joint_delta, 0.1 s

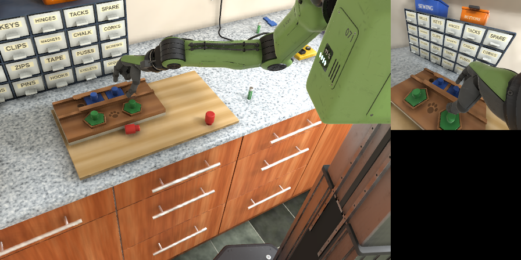R joints -4 34 100 -55 75, 512 -402 1025, 39 11 -92, 58 -80 15, 38, tips 15 10 124, 15 83 125, 7 43 75, -10 40 66. Torso joints 927. Base. Camera 419 464 1722, -12 -69 -71, -99 9 8

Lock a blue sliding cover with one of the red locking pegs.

R518478514449387500t500500500i500500500m500500499r500500499 B500500500
